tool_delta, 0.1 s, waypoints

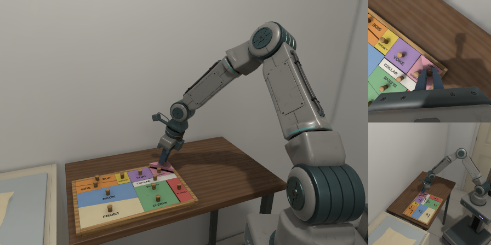R -69 499 893, -32 94 14, 40 -1 92, 14. Base. Camera 554, 1 36 93, 100 -2 0

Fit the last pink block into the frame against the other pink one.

R499500502500500501486 B500500500
